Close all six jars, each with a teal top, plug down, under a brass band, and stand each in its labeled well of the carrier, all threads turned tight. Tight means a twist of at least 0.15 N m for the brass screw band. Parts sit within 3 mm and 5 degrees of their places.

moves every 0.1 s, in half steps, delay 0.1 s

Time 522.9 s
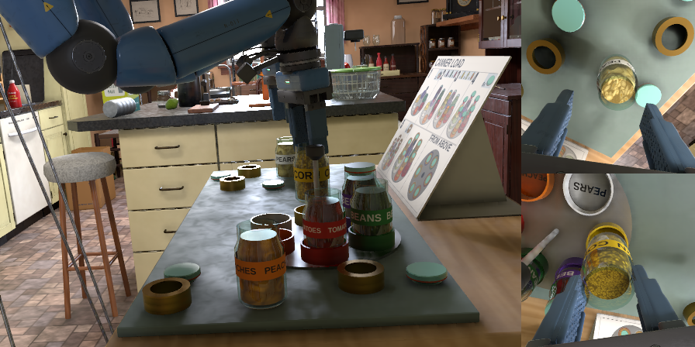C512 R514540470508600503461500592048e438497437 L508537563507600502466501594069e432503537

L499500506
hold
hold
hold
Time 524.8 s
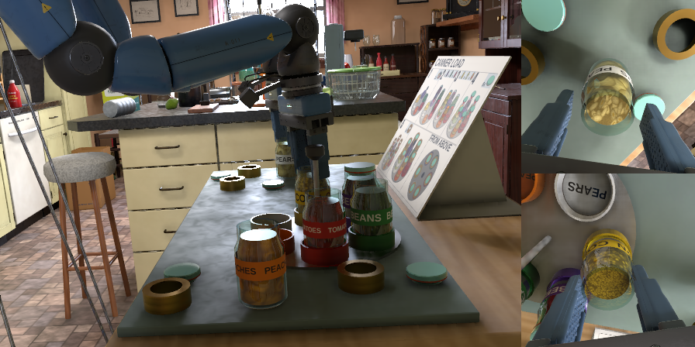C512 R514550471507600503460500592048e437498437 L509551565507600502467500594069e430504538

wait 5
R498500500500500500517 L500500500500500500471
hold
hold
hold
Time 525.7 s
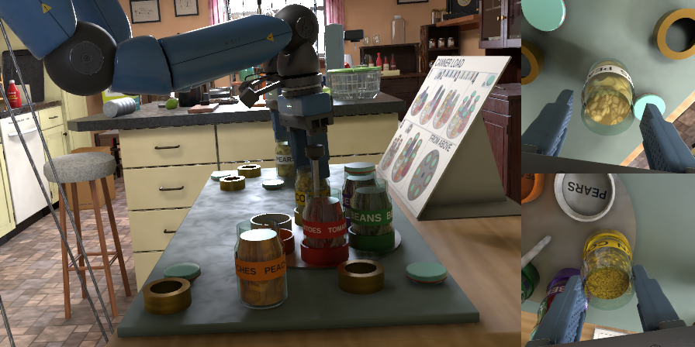C512 R514550471507600503460500592057e437498437 L509551565507600502467500594069e430504538

hold
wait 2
R500498500
R500496500 L498496500
R500482500 L498484500
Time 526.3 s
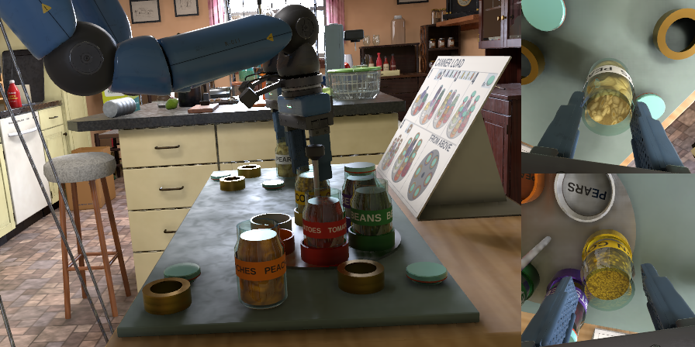C512 R514550471507600503460500592065e437498437 L509551565507600502467500594049e430504538

R492468497500504500504 L499468492500502498500
R459458488502512500500 L497458466502504498500
R429456471500518500500 L492456436502504500500
R422464441500522500500 L488464411500506500500
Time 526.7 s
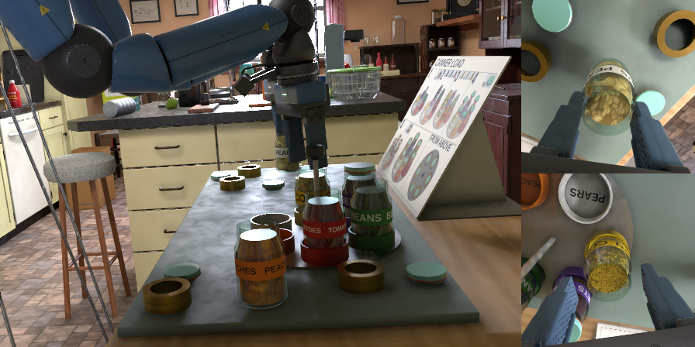C512 R511544470507600503464500593065e434499436 L509546562508600503468500595049e429504536

R431478412500526500500 L484476395500506500500
R455492390500526502500 L486482391500506500500
R478498377500526502500 L488484391498508500500
R490500372498526502500 L490486390498508500500
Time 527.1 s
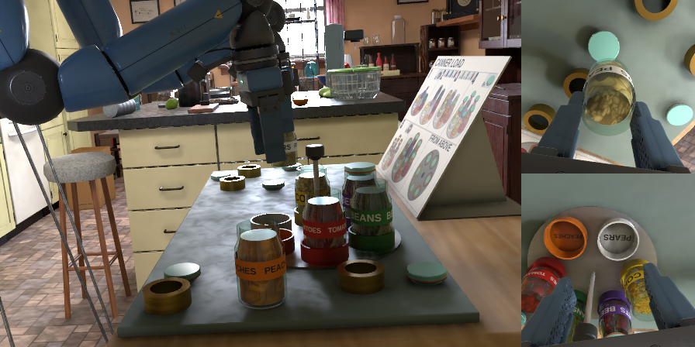C512 R497538452508600502481500598069e421506427 L505540541508600503472499596049e425506530

R490500372498526500500 L488486393498506502500
R488498373498526500500 L488484393500506500500
R486496375498526500500 L488482391500508498500
R487496379498526500500 L486484391498508498500
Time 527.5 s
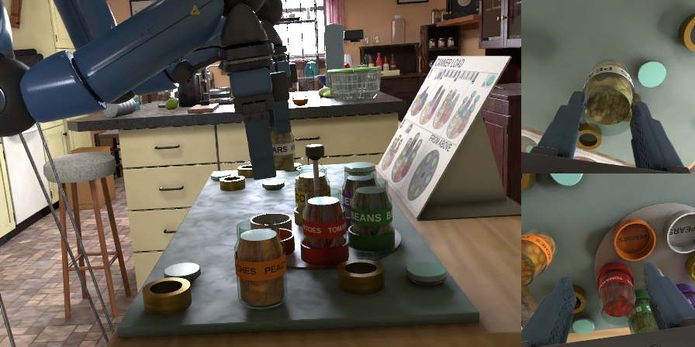C512 R495538425508600500501499600069e415508420 L503537517508600502477499597049e424506524

R488496391498522500500 L488486391498506498500
R490496421498516500500 L488492391498506498500
R495498452498510500500 L488500391498508502500
R498500478 L488508393500508502500
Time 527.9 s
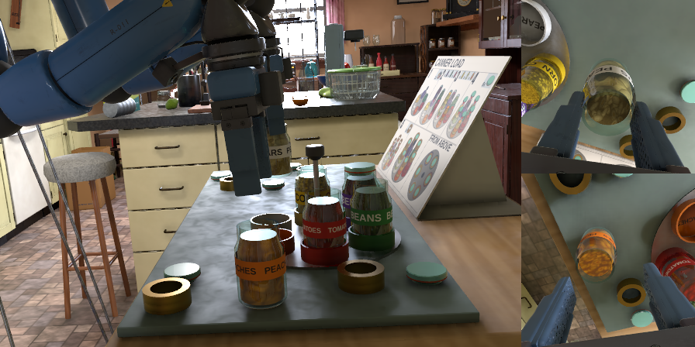C512 R492537402508600499517500599069e414508416 L500534493509600501483500598049e425506517

R499500494500502500500 L488512395500506502500
L489518401498506500500
L490520413498506500500
L492516436500504500500
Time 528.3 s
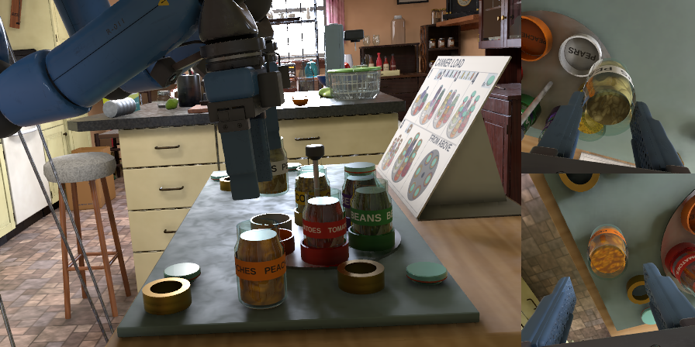C512 R492537400508600499519500598069e414508415 L497538470508600501488500599049e428504509

L496508462500502500500
L498502484
hold
hold
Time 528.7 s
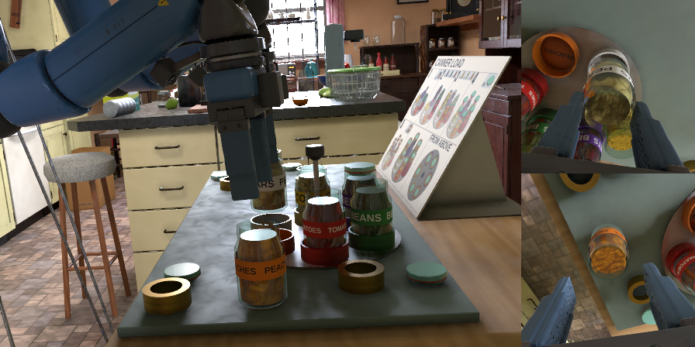C512 R492537399508600499519500598069e414508415 L496540460508600501490500599049e429502505

hold
R498512500 L502508500
R500526500 L502520500
R500542500 L502530500498502500500
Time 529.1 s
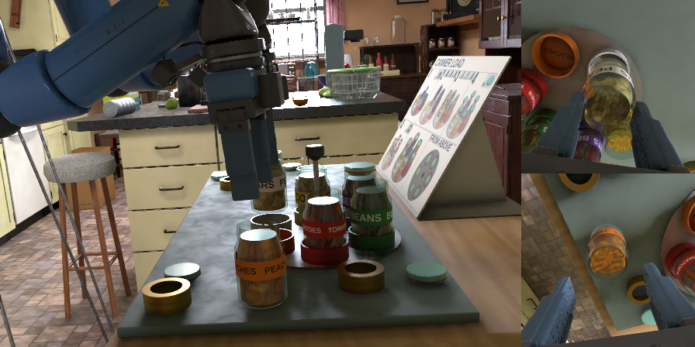C512 R492538400508600499519500598069e414508415 L496541460508600501490500599049e429502505

R502548500 L500534500
R502544500 L500530500500500500500
R500532500 L500522500
R500518500 L500510500
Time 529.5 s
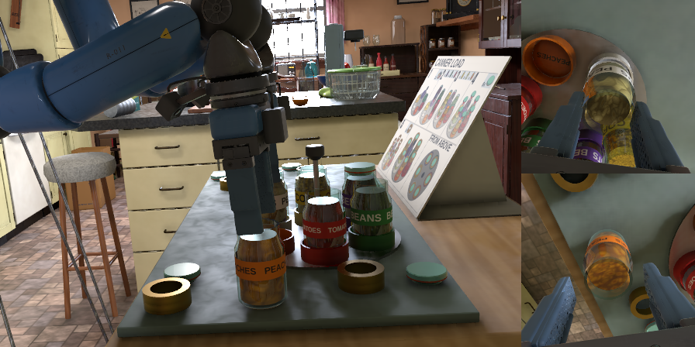C512 R493548400507600499519500598069e412508415 L497549460508600500490500600049e428503506

R500508500 L498502500
hold
hold
hold
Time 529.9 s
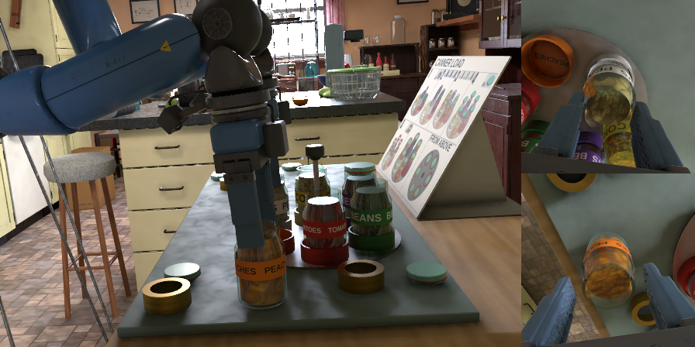C512 R493551400508600499519500598069e411508416 L497550460508600501490500600049e428503506

L500498500
hold
hold
hold
R500500500500500500471 L500500500500500500517
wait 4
